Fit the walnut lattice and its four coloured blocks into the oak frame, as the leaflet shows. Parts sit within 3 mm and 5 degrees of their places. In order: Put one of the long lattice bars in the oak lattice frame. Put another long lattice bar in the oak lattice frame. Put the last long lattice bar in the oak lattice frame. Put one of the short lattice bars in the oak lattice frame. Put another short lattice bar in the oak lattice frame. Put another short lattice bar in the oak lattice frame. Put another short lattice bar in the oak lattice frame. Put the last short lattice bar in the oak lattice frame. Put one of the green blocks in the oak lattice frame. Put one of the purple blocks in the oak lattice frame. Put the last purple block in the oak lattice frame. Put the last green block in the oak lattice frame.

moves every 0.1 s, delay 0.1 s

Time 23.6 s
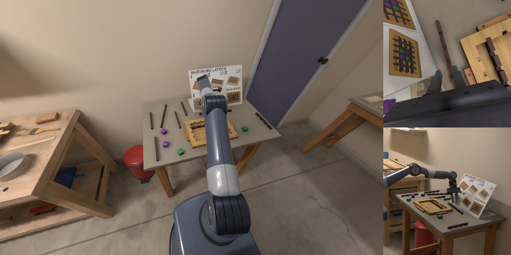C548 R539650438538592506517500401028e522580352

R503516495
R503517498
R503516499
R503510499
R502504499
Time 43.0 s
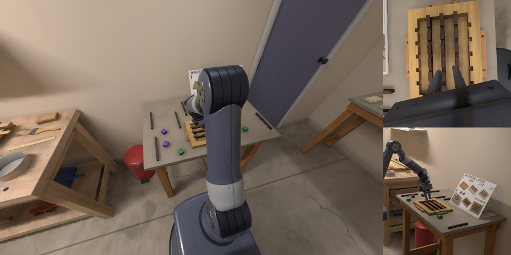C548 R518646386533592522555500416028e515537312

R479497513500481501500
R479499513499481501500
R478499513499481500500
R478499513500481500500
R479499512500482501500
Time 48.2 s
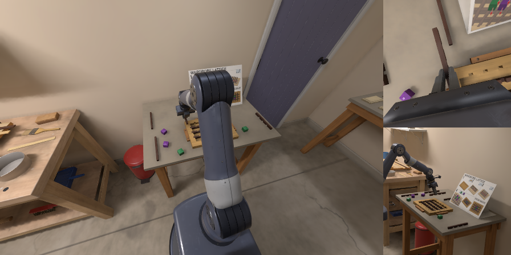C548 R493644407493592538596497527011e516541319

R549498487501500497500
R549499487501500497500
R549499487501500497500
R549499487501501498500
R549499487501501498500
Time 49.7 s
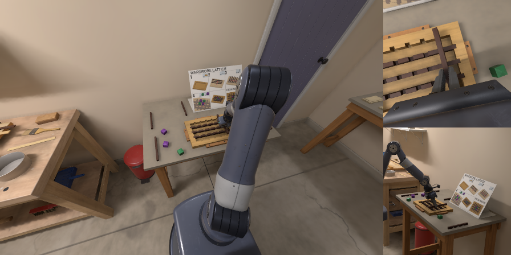C548 R551650393502591541596486526011e537537312

hold
hold
R499499500
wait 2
R500500500
R500501500
R500503500
R500505499
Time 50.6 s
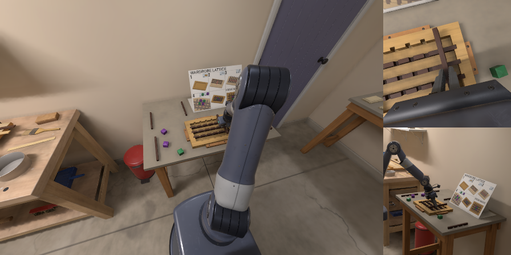C548 R551651393502591541596486526011e537537313

R500506499
R500506499
R501504498
R501502496
R501500496
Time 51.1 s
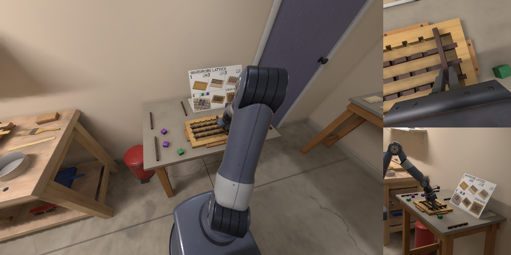C548 R551654392502591541596486526011e538538314

R501501498498500499500
R500501499
R498501499
R498501498499500502500
R499502499497500508500
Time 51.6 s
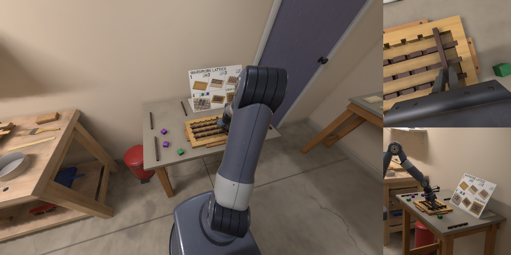C548 R551654392502592539596487526011e538538314

R499504499496500513500
R499505499498500509500
R499505499
R499505499500500501500
R499505499
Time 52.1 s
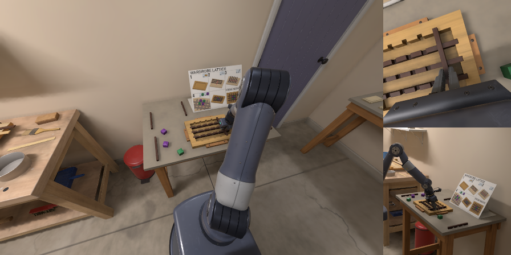C548 R551656392491593536597499526011e541540317

R498504499
hold
hold
R500499499500500500500
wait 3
R499499500500500500517
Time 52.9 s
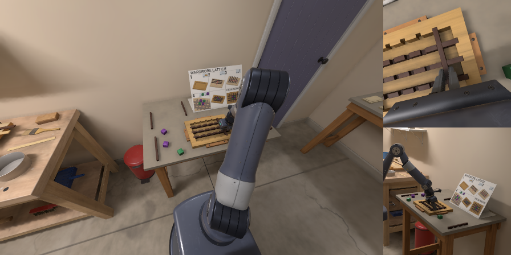C548 R551657392491593536597499526011e541540317

hold
R500500499
hold
hold
R499491501
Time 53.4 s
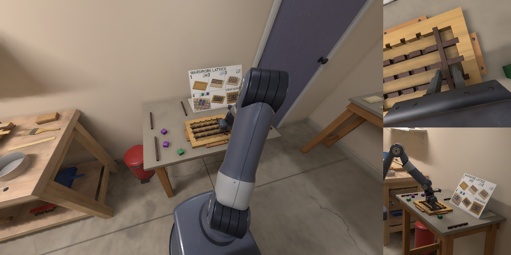C548 R551657392491593536597499526028e541540317

R496478502
R487473508
R475476518
R466483527
R462490530
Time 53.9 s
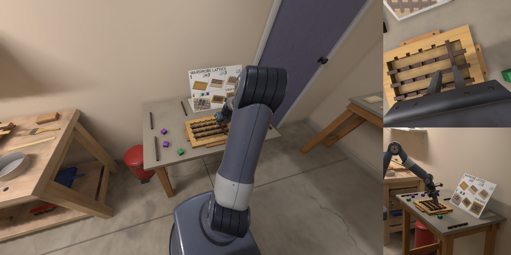C548 R541646400491593536597499526028e535538315

R461496530
R461499530501500501500
R461500530
R460499530
R460499530
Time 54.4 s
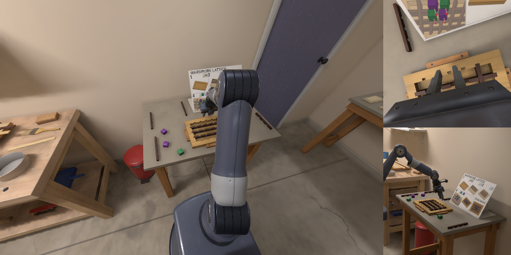C548 R517645418490593537597500526028e526545325

R461499530
R462500530501500500500
R462500530
R461500530
R462500529
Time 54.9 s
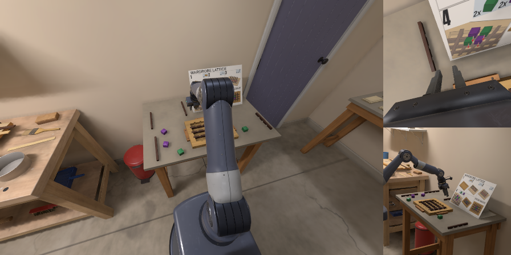C548 R497645434490593537597500526028e516557337

R467504525
R475509518502500501500
R486509510
R495503504
hold
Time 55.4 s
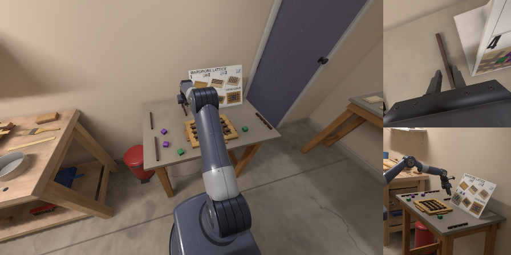C548 R485649443490592538597500526028e510567343

R501499499
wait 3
R501499499
hold
R501499499
hold
hold
R500507501500499500500
R499514502
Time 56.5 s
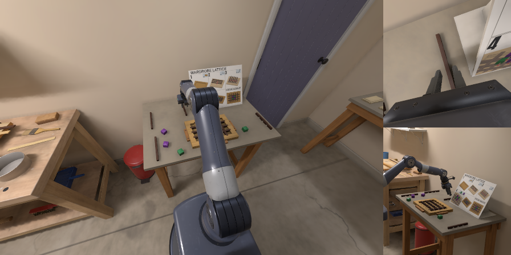C548 R485649443490592538597500526028e510568343

R499518503
R499517502
R499514502
R499510501
R500505500
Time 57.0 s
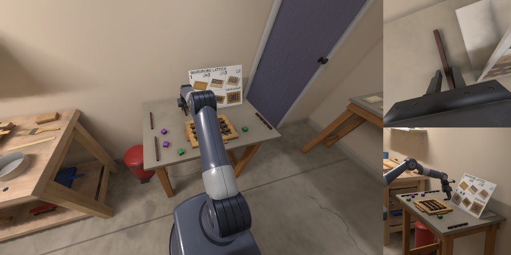C548 R485658444489592538596500527028e509573346

hold
hold
R501499499500500500472
hold
hold
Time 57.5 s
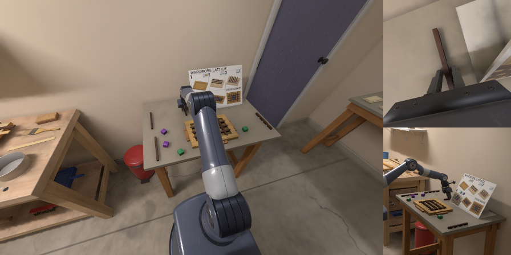C548 R485659444489592538596500527017e509573346

hold
hold
hold
R500497499
R501487498
R503476494
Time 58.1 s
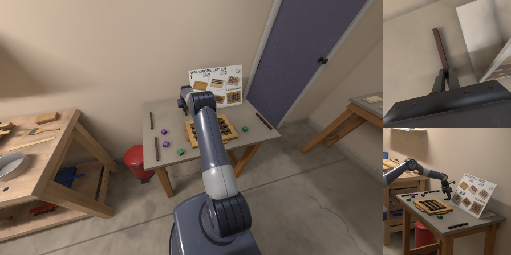C548 R485657444489592538596500527011e509572346

R509470483500500499500
R516471471501500498500
R522478463501500498500
R526486459501500498500
R529493459500500498500
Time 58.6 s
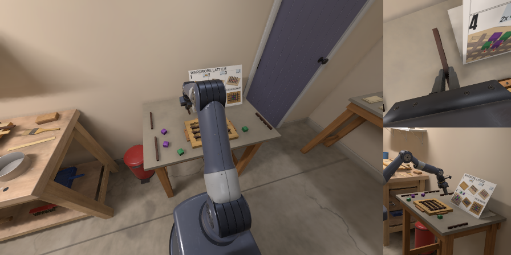C548 R494644428492591540596497527011e514553332

R531496460500500497500
R533498462501500497500
R536499462501500498500
R538499464501501498500
R539499467501501497500
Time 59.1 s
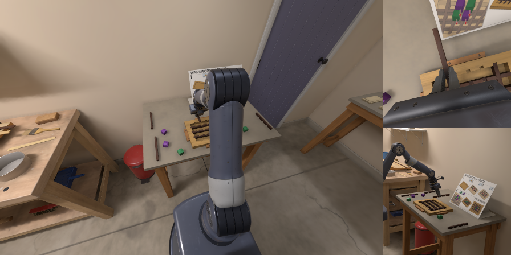C548 R513644408496591542596492526011e522539317

R541499469
R542499472501500498500
R543503474501500497500
R541507477
R532513483500500498500
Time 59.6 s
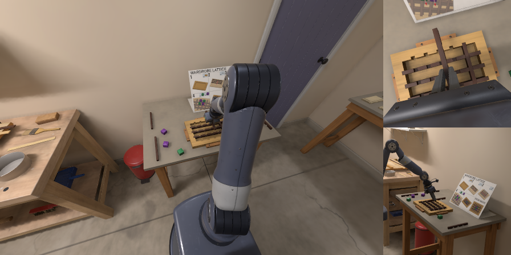C548 R535645393500590543596487526011e531534308

R522516490
R510511495
hold
R500500499
hold
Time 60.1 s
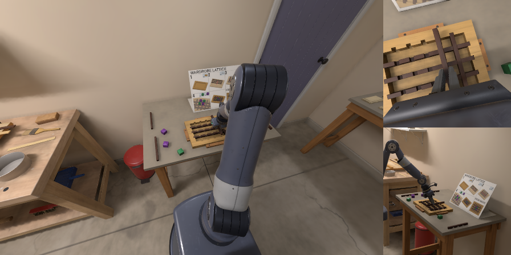C548 R541650390501590543596486526011e533535309

hold
hold
R500500500
R499500500501500500500
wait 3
R501501499
R501503499
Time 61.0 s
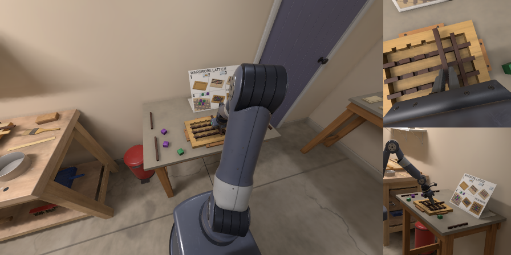C548 R541650390501590544596486526011e533535309

R500505499500501500500
R500505499
R500505499
R500505499
R501503497
